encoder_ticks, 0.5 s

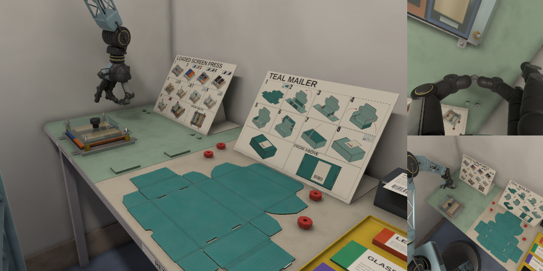R joints 29 61 -6 86 21 32 -91, 705 -392 89, 9 6 -99, 75 66 10, 11, tips 0 -19 157, 30 100 174, 0 14 160, -30 101 174. Torso joints 687. Base. Camera -603 -370 435, 89 -28 -37, -29 -96 1
2379,2746,1977,3029,2286,2409,1011,11,0,-19,157,30,100,174,0,14,160,-30,101,174,687,0,0,2048

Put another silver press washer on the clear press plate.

2407,2696,2053,3150,2191,2359,817,0,0,-17,156,30,101,173,0,10,158,-30,101,173,687,0,0,2048
